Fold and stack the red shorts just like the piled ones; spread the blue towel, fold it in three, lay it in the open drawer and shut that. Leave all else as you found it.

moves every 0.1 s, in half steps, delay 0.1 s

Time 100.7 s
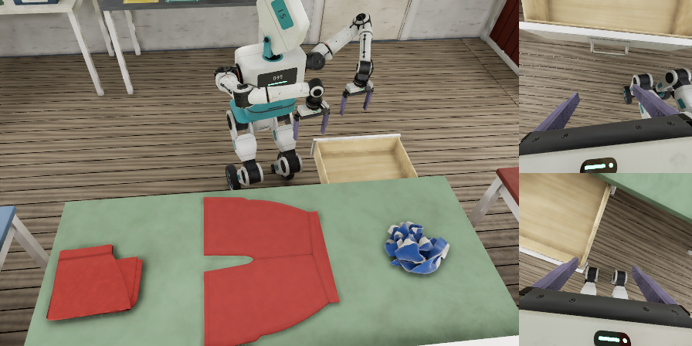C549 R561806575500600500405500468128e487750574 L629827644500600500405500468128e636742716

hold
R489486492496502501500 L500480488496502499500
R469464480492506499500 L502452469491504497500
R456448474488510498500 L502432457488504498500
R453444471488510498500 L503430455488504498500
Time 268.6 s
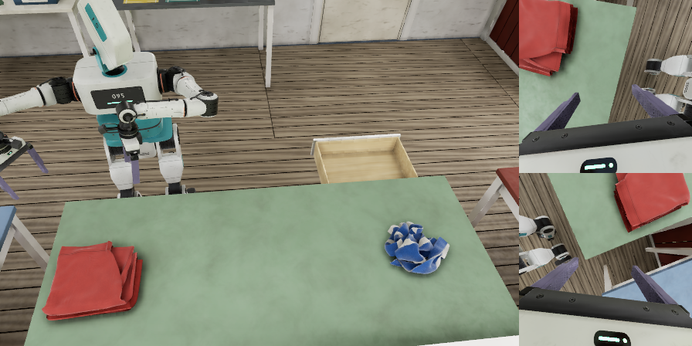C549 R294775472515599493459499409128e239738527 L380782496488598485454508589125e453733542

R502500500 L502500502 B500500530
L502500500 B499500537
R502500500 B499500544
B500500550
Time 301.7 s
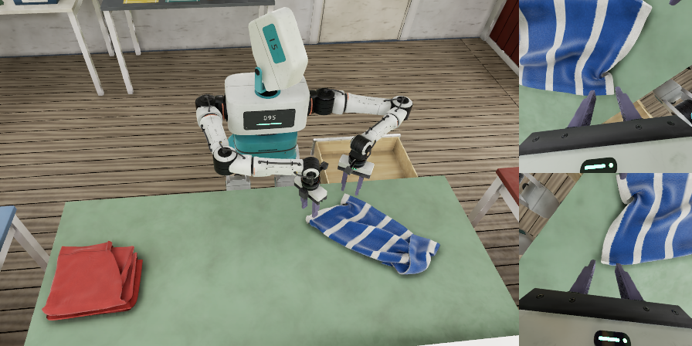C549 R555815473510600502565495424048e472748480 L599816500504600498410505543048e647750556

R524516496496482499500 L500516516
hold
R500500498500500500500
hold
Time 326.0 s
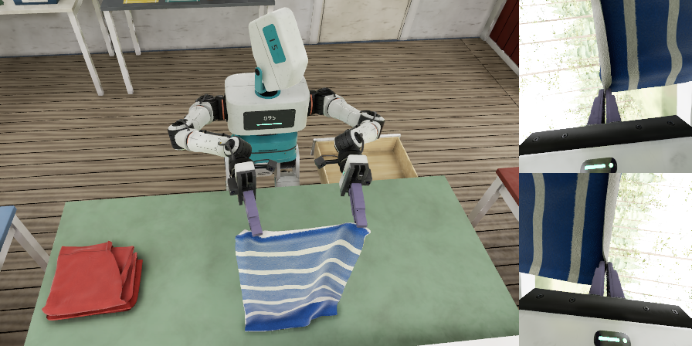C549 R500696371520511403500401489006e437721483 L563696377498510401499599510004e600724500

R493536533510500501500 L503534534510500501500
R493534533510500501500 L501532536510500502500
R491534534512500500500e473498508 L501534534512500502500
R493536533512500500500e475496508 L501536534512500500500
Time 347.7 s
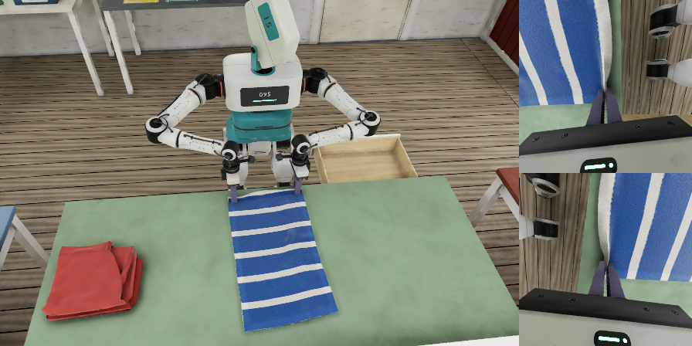C549 R476831499502599486514486402007e403756527 L545831511502599490482510598005e614760543

hold
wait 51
R500492502502500500500 L500490502
R501480506 L499480504502502500500
R499476508504500501500 L499476506
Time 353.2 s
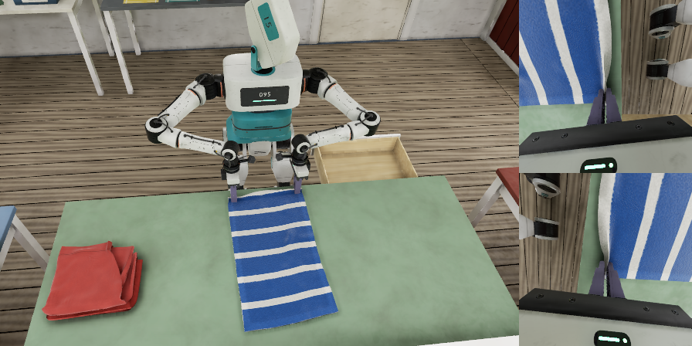C549 R476830499502599487514487402007e403756527 L545830511502599490482510598005e614759543

R499476508506498501500 L499476508
R499476508 L501476508500502502500
R498476510504498499500 L501476508502502502500
R499480518504500501500 L498478516
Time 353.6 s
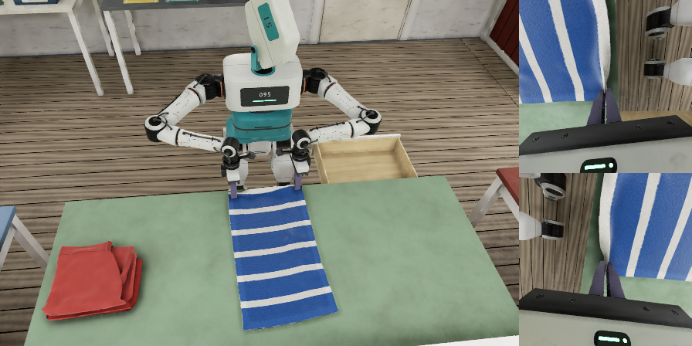C549 R476824501502599490515490402007e402753528 L545824513501600491484509598005e615756544

R496484527 L498484525502502500500
R495484533502500500500 L496486529
R495484533504502499500e491486505 L496484531502502500500
R496486531 L496484529
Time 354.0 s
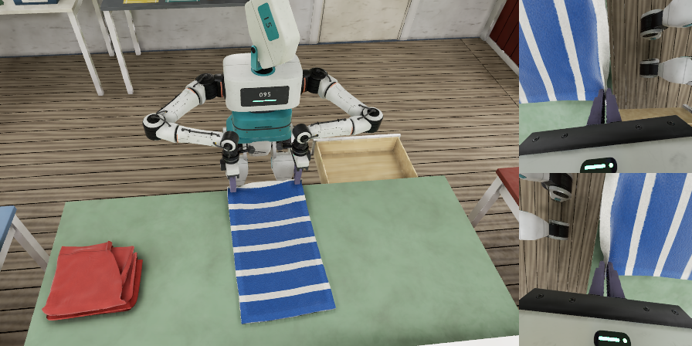C549 R475820507501600492515492402007e400751529 L544820518501600492485508599005e616755544

R496486531 L496484529504500499500
R497484533502500502500 L496484529
R497484533 L496486529502502500500
R497484533504502499500 L498486531502502502500
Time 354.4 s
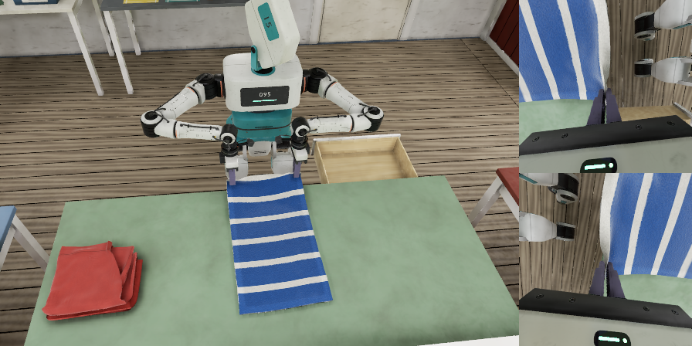C549 R474817513501600493515493401006e399749529 L543817524501600494485507599005e616754544

R495486533 L496484529504502501500
R495488533504502501500 L496486529
R495490533 L496490531504502499500e498490498
R497492535504500499500 L496492531504502499500e500486498
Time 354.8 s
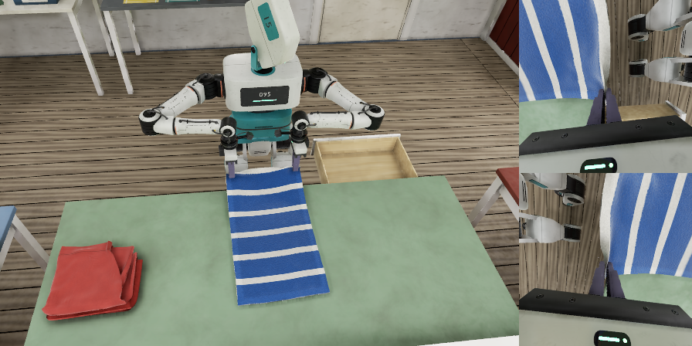C549 R473814521500600495513495401006e398748531 L542814531501600495486505599005e616752545

R497492535504502499500 L495492531504502501500e502490500
R495492535504502501500 L495492531504502501500e500496498
R495492535504502501500 L496492531504502499500e497500496
R497492535504502501500 L496492531504502499500e497500496
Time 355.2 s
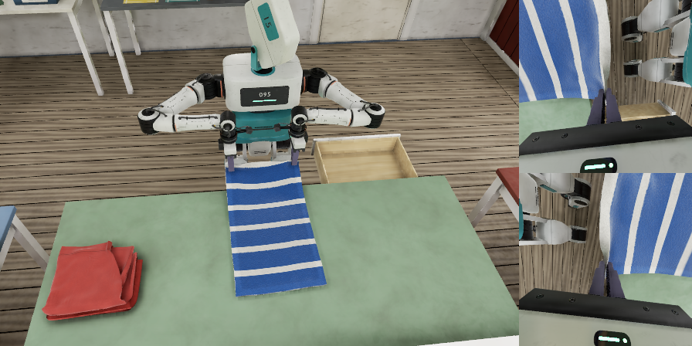C549 R472812528500600497512497401006e397747531 L542812537500600498487502599005e616750545

R496490531504502501500 L496492527504502501500e500498498
R500486512504500499500e500496502 L499486510e500492500
R501480492e498492502 L501480492
R501478482e502488500 L501478482
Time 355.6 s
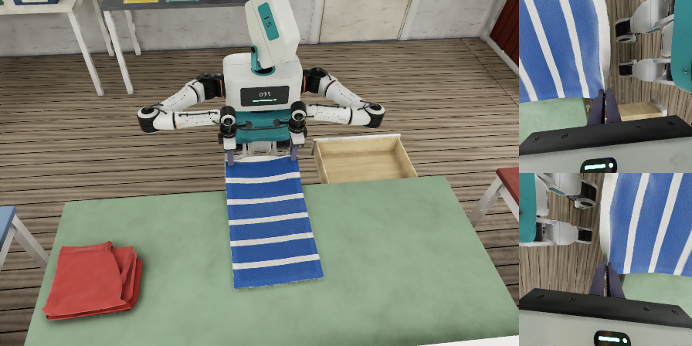C549 R472809534500600500511500401006e397745532 L541809542500600500489500599005e616749545

R501478480e502486500 L501478480
R501478482 L501478482
R502478484 L502478484
R501486490 L502486490
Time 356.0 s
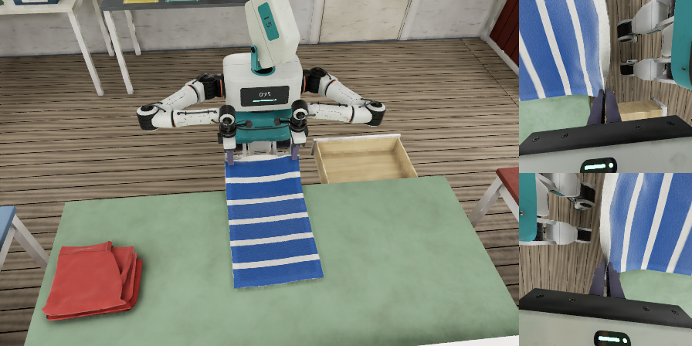C549 R472804529500600500511500401006e397743532 L541804538500600500489500599005e616746544

hold
hold
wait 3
B501500500
B507500500
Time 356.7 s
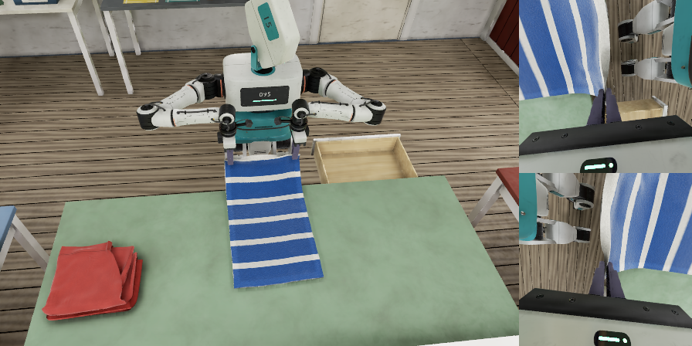C549 R472803529500600500511500401006e397743532 L542803537500600500489500599005e616746544

B520500500
R501502496 B534500500
B546500500
B555500500
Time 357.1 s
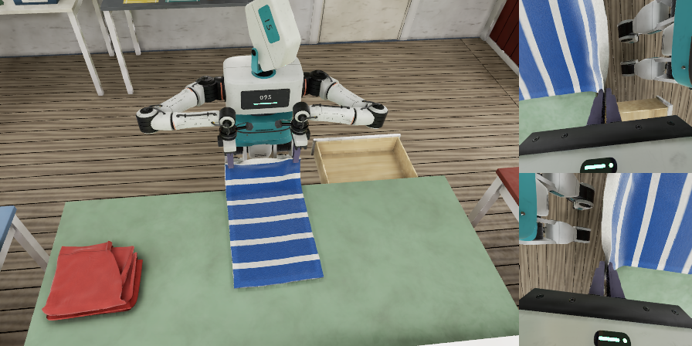C549 R473803518500600500511500401006e399743518 L543803526500600500489500599005e617746531

R500500500 B559500500
B559500499
B556500499
B549500500
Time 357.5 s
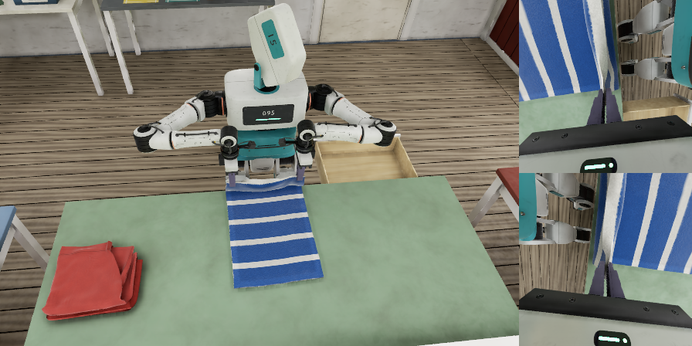C549 R476803492500600500511500401006e401743492 L545803500500600500489500599005e620746505

B539500500
R500498502498500500500 B527500500
B513500500
hold
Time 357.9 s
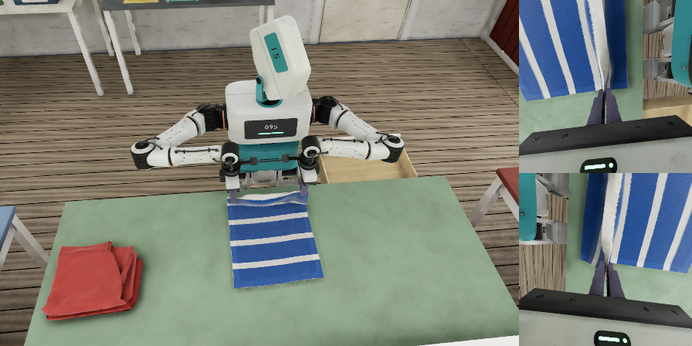C549 R477803476500600500511500401006e403742479 L547803484500600501489499599005e621746492

hold
hold
hold
hold
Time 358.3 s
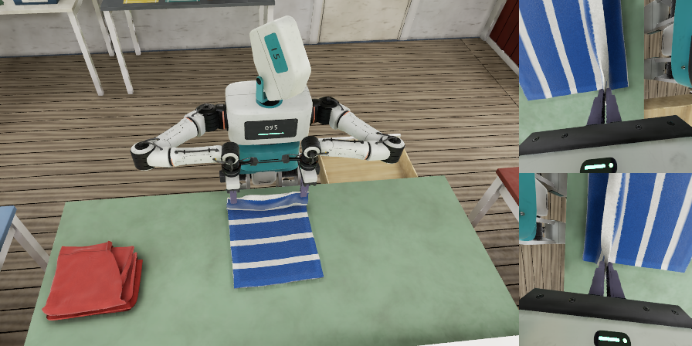C549 R477803477500600500511500401006e403742480 L547803485500600500489500599005e621746493

hold
hold
hold
R501508492506500501500 L501508492506500501500
R502518484512500502500 L502518484512500500500
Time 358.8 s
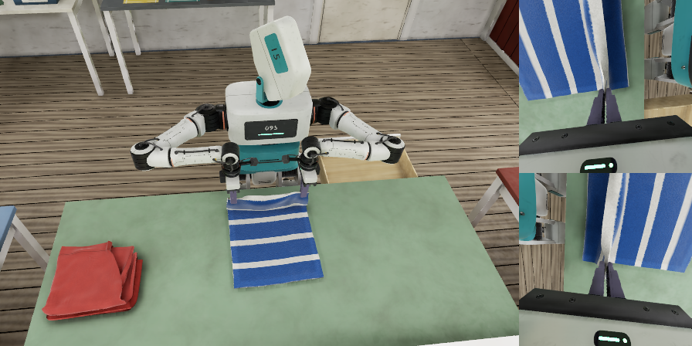C549 R477803477500600500511500401006e403742480 L547803485500600500489499599005e621746493

R501522478514500502500 L503522479514500502500
R501520478512500500500 L503520479512500502500
R501518482512500500500 L503520481512500502500
R501518480514500502500 L501520482512500500500
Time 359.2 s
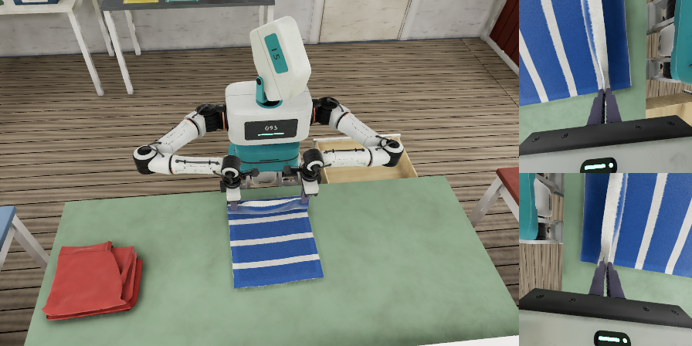C549 R478808472499599511511511401006e404746478 L547808480498599511489489599005e621749492

R501520480514500502500 L501520480512500500500
R501520480512500502500 L501520482514500502500
R502520484512500502500 L502520484514500502500
R502522486512500502500 L504522485514500502500
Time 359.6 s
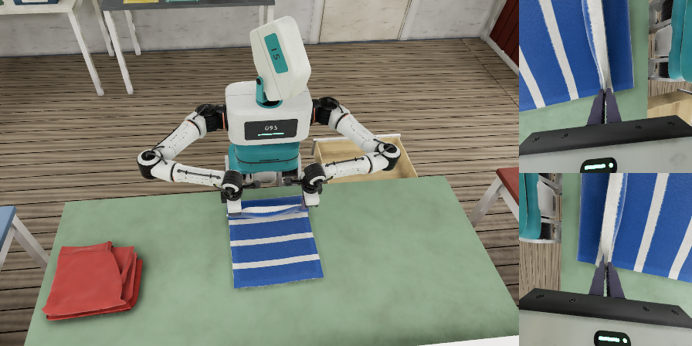C549 R478813467497597523511523403006e409749475 L548813476497597523489477597005e618754490

R502524486514500502500 L504522485514500502500
R502524486514500502500 L502522486512500502500
R504522485514500500500 L502524488514500500500
R502522488514500500500 L502522488514500500500
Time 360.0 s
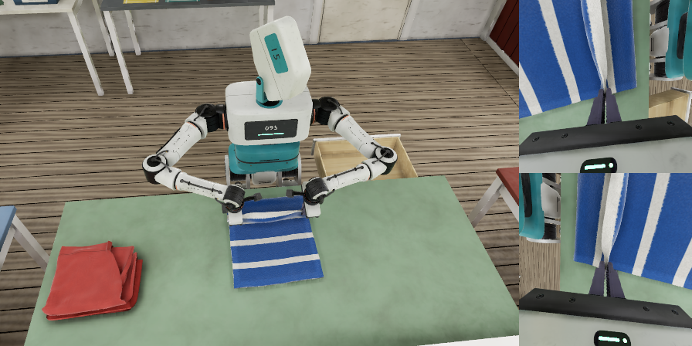C549 R479817465496595532511533406006e412752473 L548817473496595532489468594005e616757489

R502522486512500502500 L502522486514500502500
R502522488512500502500 L502522488512500502500
R503520491510500501500 L501520492510500502500
R501516494508500501500 L499516494508500501500
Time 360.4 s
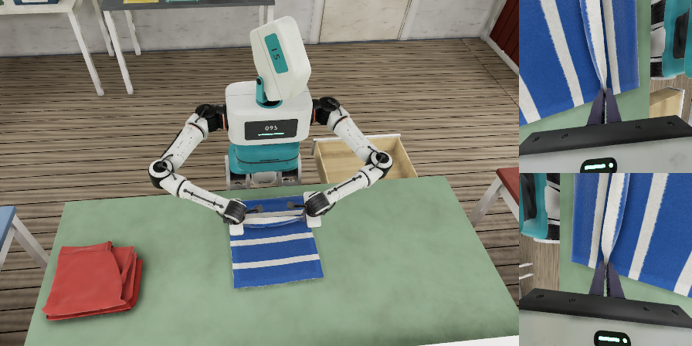C549 R479822462495591542511542410006e417756471 L549822470495591542490458590005e613760487

R499516496506500501500 L501514496508500501500
R499516496506500501500 L501516496508500501500
R499516496508500501500 L501516496508500501500
R501514496508500501500 L500514498506500499500
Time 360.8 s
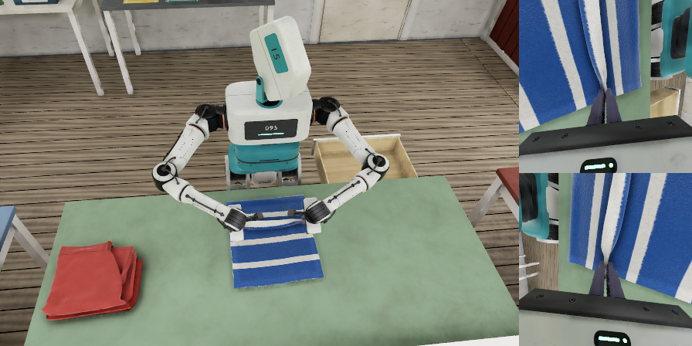C549 R479826461495588548510548413006e420759469 L549826469494587548490451587005e609763486

R502508498 L500510498504500499500
hold
hold
hold
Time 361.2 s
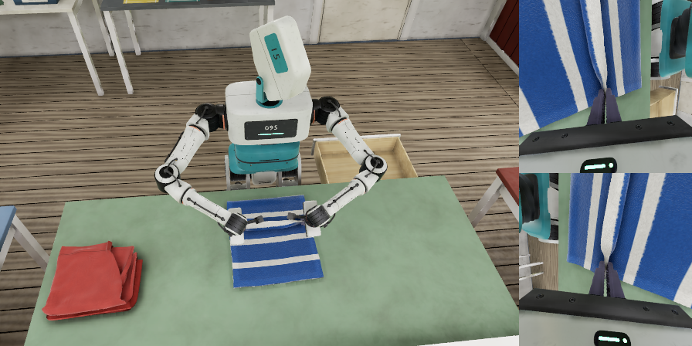C549 R479827460494587550510550414006e421760469 L549827469494586550491450586005e608764485

hold
R499490506 L501492508
R498478512e492484501 L502480514
R500472516 L500474516
R500472516 L500474516500498500500
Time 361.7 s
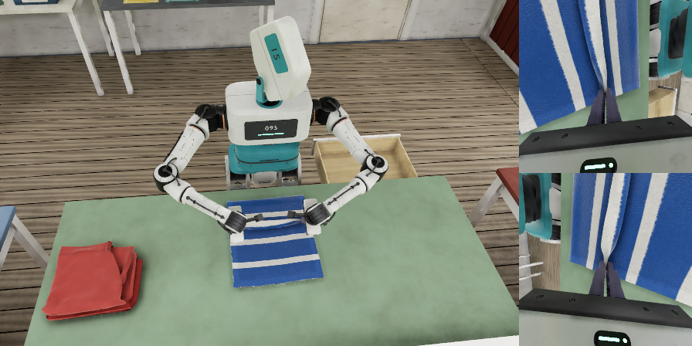C549 R479824462494587549510550414006e420757469 L549824471495587549490450586005e610763486

R498472514 L500474514e513480504
R498476514502500502500 L500476514e509484503
R500492512504500501500 L500490512504500501500
R501508508508500501500 L499508508508500501500
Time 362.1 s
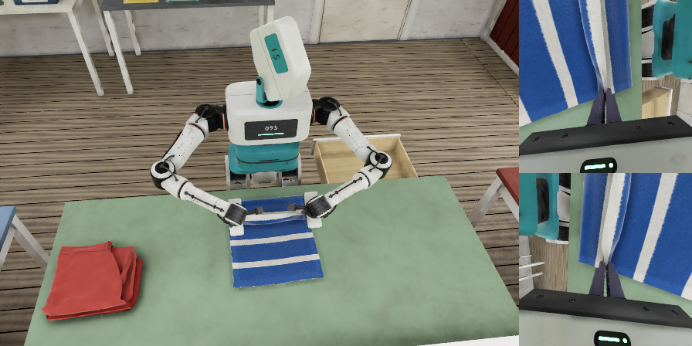C549 R479819465494587550510550414006e418756470 L549819474494587549490451586005e612760487

R501516506508500501500 L499516504510500501500
R499516504508500501500 L499516504508500501500
R499514504508500501500 L499514506506500501500
R501514504508500501500 L501514506506500501500
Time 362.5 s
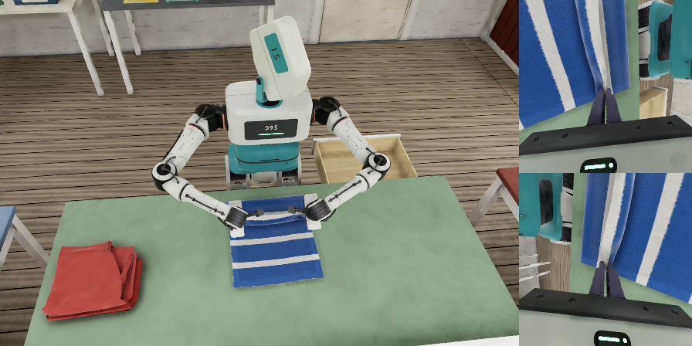C549 R479822467494583555510555417006e420758469 L549822475493584555490445583005e611763486

R500516502506500501500 L500514500506500501500
R500514498504500501500 L501514496506500501500
R499512494504500499500 L501514496506500499500
R499512494504500499500 L499514496504500499500
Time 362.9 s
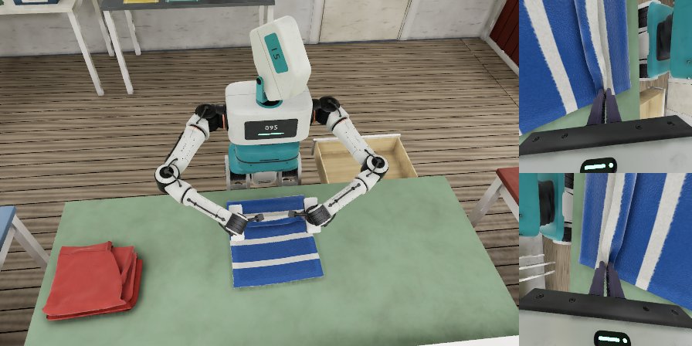C549 R479825467493581559509559420006e422760469 L549825475493581558490441580005e609765486

R499514496504500501500 L499514494504500501500
R501512496504500501500 L501512496504500501500
R501508496 L502506498
hold
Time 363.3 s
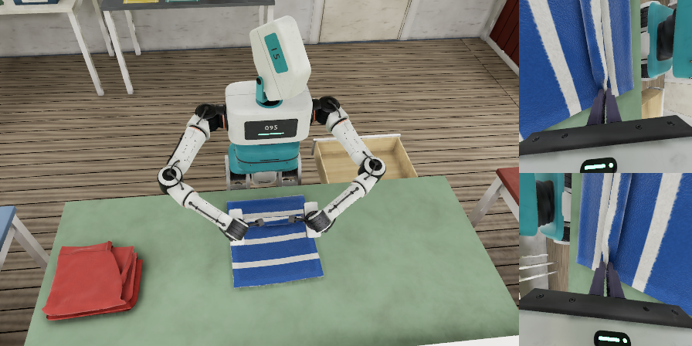C549 R479827466493579561509562422006e424762468 L549828474492579561491439578005e607767485

R500500500500500500490
hold
hold
hold
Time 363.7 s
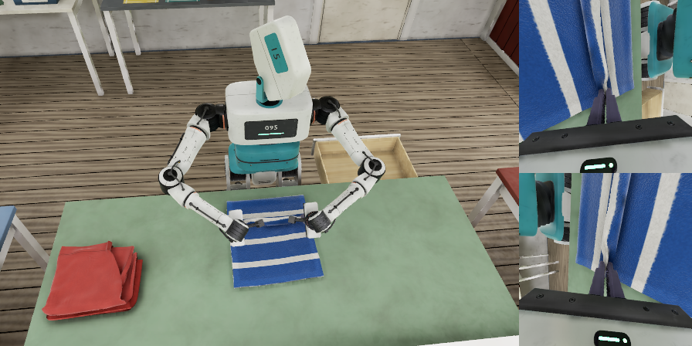C549 R479827466493579561509562422005e424762468 L549828474493579561491439579005e607767485

hold
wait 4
R501502492 L501502492e493492493
R502502486 L502502486e491488491
R502502484 L501500482e488484490
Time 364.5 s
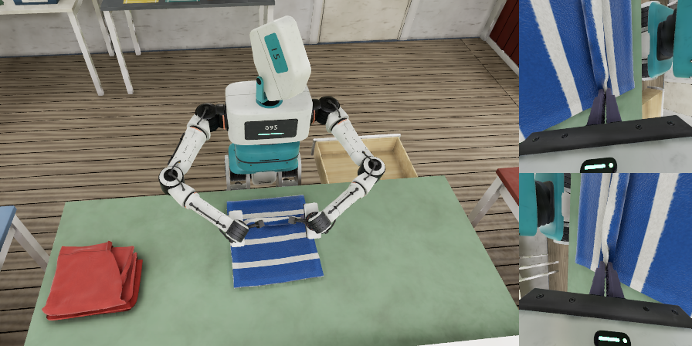C549 R479827464493579561509562422005e425762468 L549828473493579561490439578005e607766485

R502500484 L502500484e489488492
R501502482 L502502484500500500500e486490490
R501502482 L502502484e487498492
R502502484 L501502482
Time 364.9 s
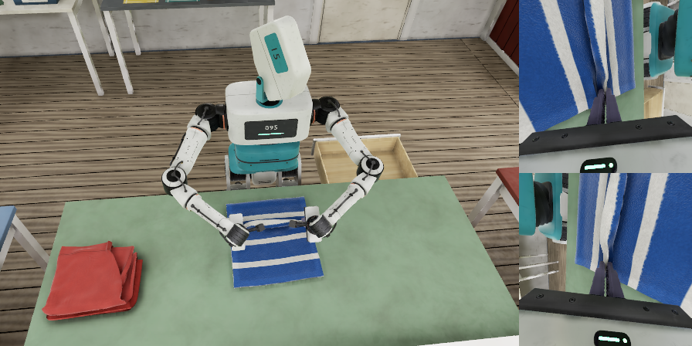C549 R480828461493578562509562422005e427762467 L550828469493579561491438578005e605763483

R502502486 L502502484502502500500
R501502490
L500502498500500500500
hold
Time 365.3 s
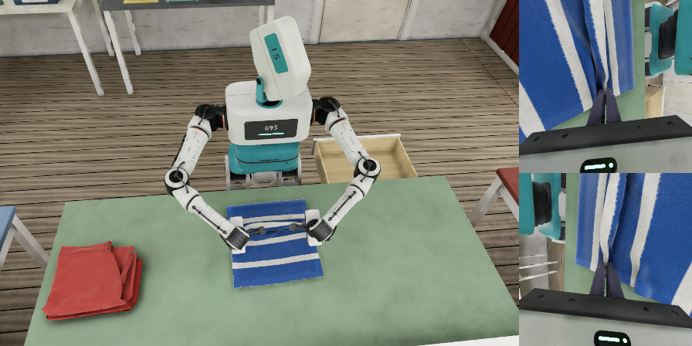C549 R480828458493579562509562422005e430762466 L550828467493578562491438578005e602763482

hold
hold
R502500500498500498510 L502498498500500500510
R502498500498500498513 L502496498498500500513
R502496500 L500496498
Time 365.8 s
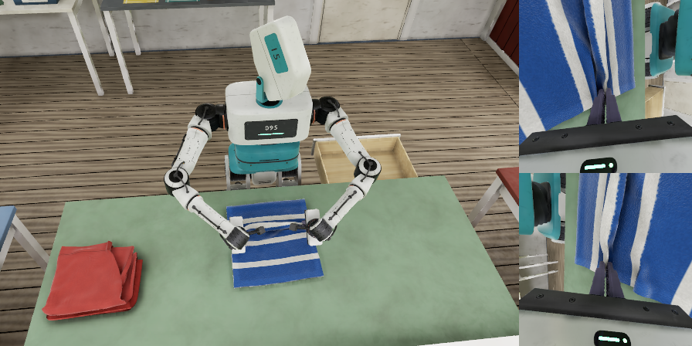C549 R480827458493579561509561421005e429762466 L550827467493579561491438578005e603763482

R502496500500500500517 L500496498500500500517
R500496498 L500494498
R500496498
R500496500e502490498 L500496498
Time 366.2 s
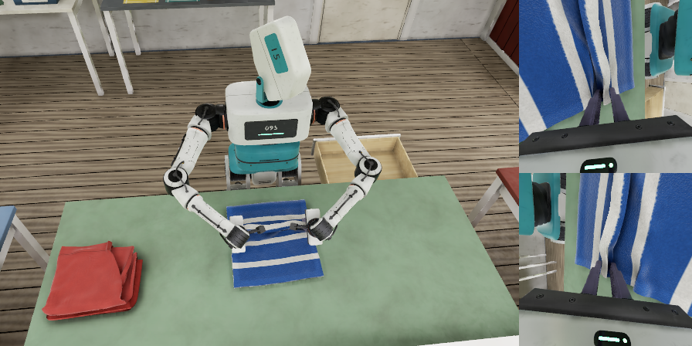C549 R480827458493579560509561421022e429761466 L550826466493579561491439578022e603763482

Re503482495
R500498498 L500498498
R501498496500500500503 L500498498500500500503
R499498496e506494497 L501496496
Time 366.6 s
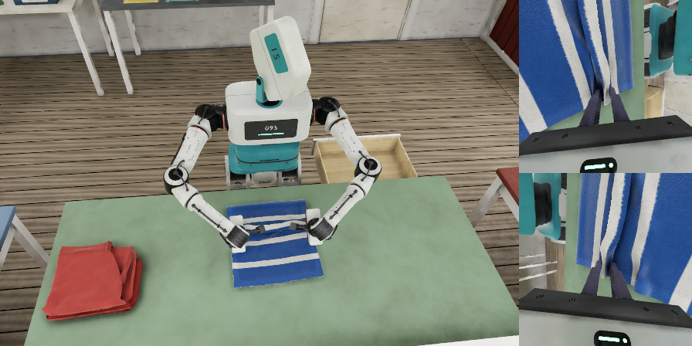C549 R480826458493579560509561421022e430759466 L550826466493579561491439578022e602762482

R501498494e506492497 L501496494
R502496484e512494496 L502498484
R502496473 L502498475498500500500
R504496469498500500500 L504496471
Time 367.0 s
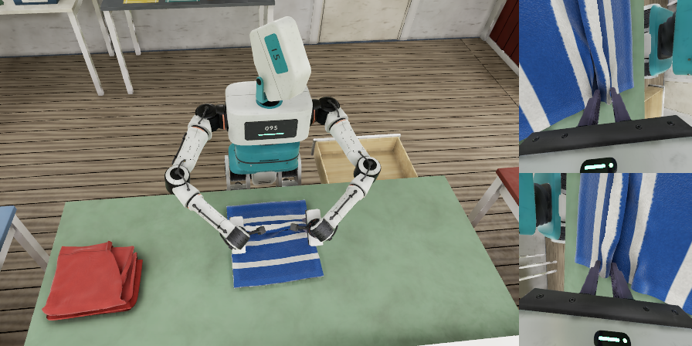C549 R480825455493579561509561421025e432758465 L550825463493579561491439578025e600762481

R504498471 L504498471498500498500
R502498471496500499500 L502498471496500499500
R502498471 L502496471
R504496471 L504496471
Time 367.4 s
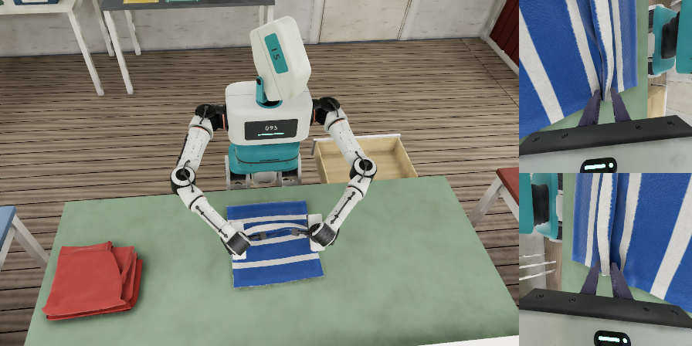C549 R481825448494580559509559420025e437758464 L551824457493580559491440580025e596761479

R504496469496500501504 L504496469496500499505
R504490469488500500500 L504490469488500498500
R504482471482500499508 L502482471482500499508
R504478471479500497500 L504480471480500499500
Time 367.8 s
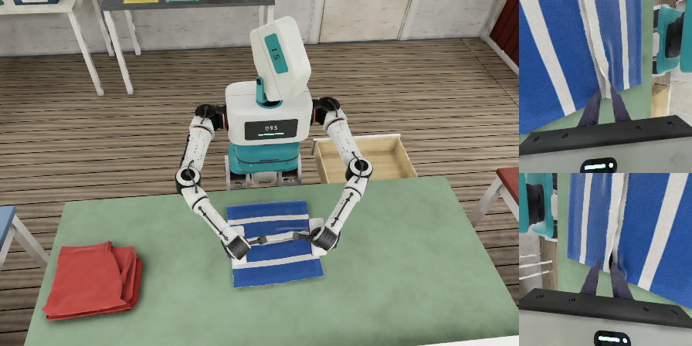C549 R482823442494584554510555417033e439755463 L552823450494584554490445583026e594758478

R504478469477500497503 L504480471479500497503e519470505
R502478469477500497500 L504478469477500497500
R502480473482500499500 L502480471479500497500
R502488484490500499500 L502488484
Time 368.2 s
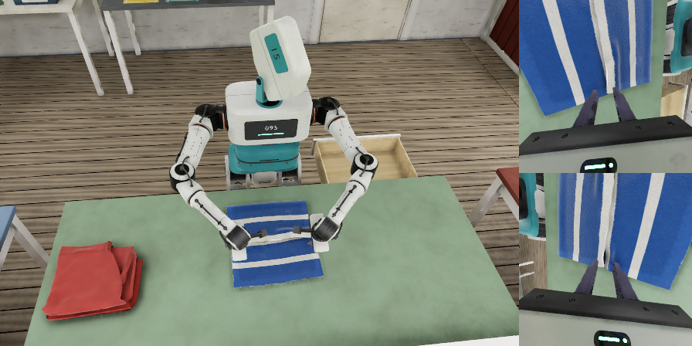C549 R482818435496592540511540409036e435750464 L552818444495592540490460591036e598752479

R501498494496500499500 L501496494496500501500
Re500492502
R500500500
hold
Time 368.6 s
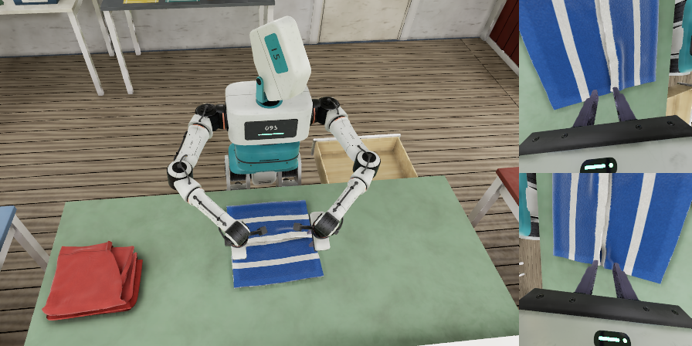C549 R483817434496593537511537408036e434749464 L552817442496593536489463592036e598752479

hold
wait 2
L500502502
hold
L500500500
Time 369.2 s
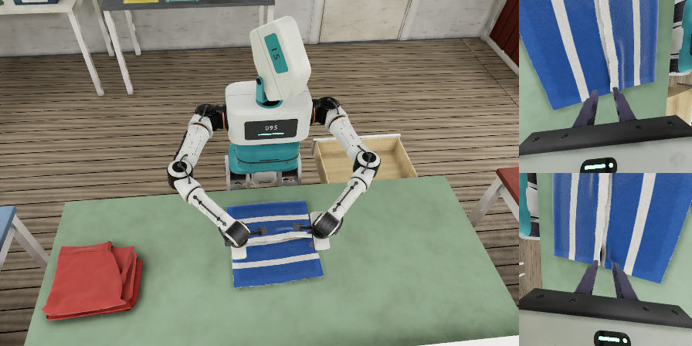C549 R483817434496593537511537408036e434749464 L552817442496593537489463592036e598752479

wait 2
R502508475494500501503 L503508477494500499503
R503516451486500500504 L507514454486498498504
R504518443482500499500 L510518446483498496500
R504518443482500499500 L510518446483498496506
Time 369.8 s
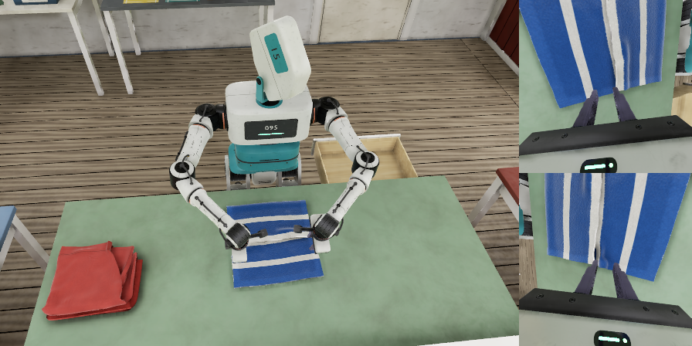C549 R483819428496595532511532406040e437750464 L553819437496595532489468594036e597752479

R506518443484500498500e520500497 L508518444482498499500
R506518443484500498504e520498497 L508518444482498499500
R506516443482500499500 L510516444483498496500
R504518443482500499500 L508516446483498496504
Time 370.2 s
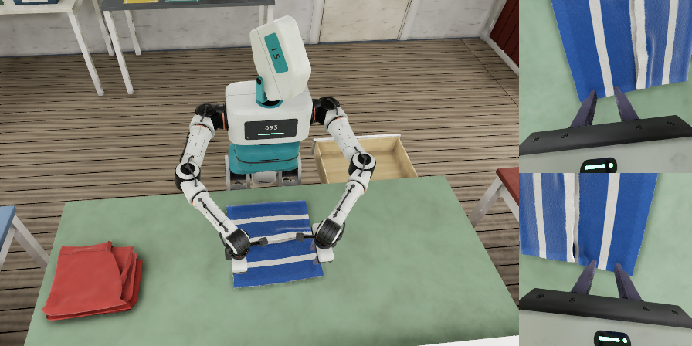C549 R484822416498598520511520403044e441750463 L555823425497598519487480597042e594753478

R504518443482500499500 L508516446482498499500
R504516447484500498500 L508516448482498499500
R503508467490500498500 L505510469
R500502488494500499503 L501504490496500499500
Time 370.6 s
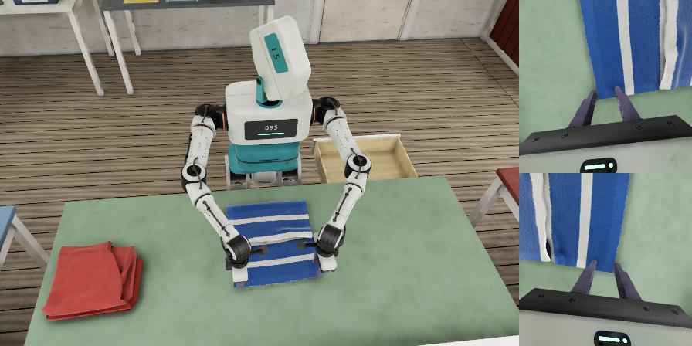C549 R485826403499600506511507401044e447752462 L557826413499600506485494599046e589754477

R500500498498500500500
hold
L502500500
hold
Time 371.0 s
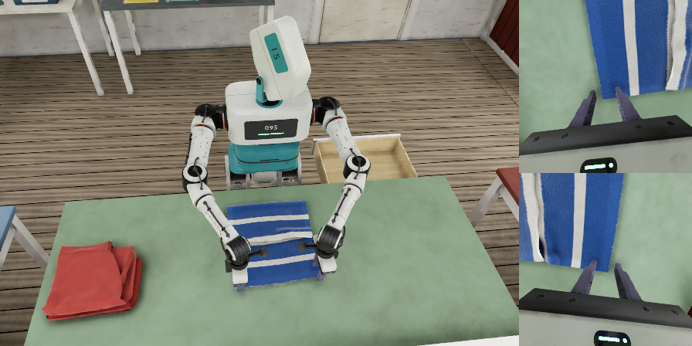C549 R485827402499600505511505401047e447752462 L557827412500600505485495599046e590754477

hold
hold
R502506500 L500506500
R502514500 L500514502
R502518500 L500518502e502502502
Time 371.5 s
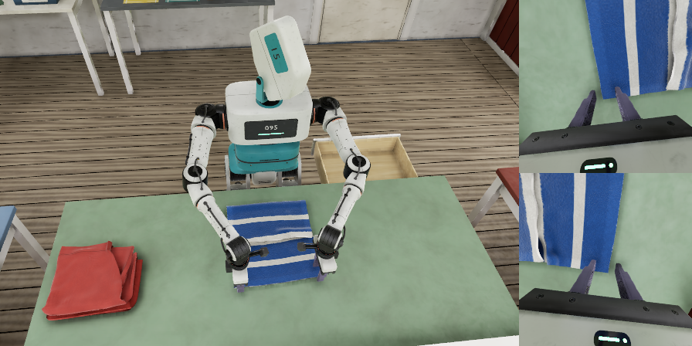C549 R485827402499600505511505401047e447753462 L557827412500600505485495599046e590754477

R502516498 L500516500
R502510500 L500510500
R502506500 L500508500
R500506500 L500504500
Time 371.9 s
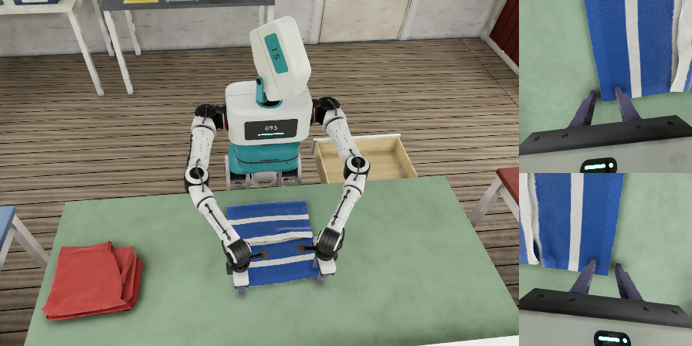C549 R486831402499600505511505401047e448755462 L558831413500600505485495599046e590756477

L498504500
R498504500
L500502500
hold
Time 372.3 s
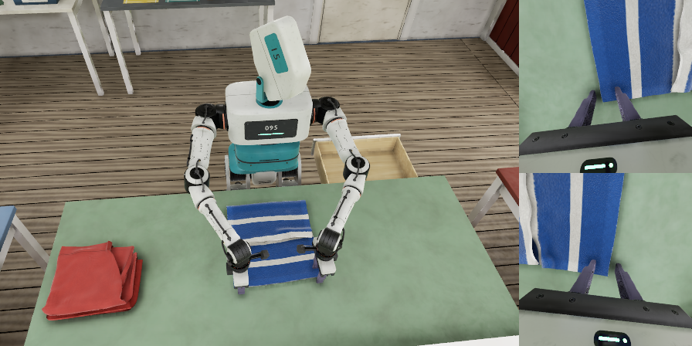C549 R486831402499600505511505401047e448755462 L557831413499600505485495599046e589756477

hold
R500502500500500500496 L500502500500500500497
hold
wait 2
R500502500498500500496 L500502500500500500496
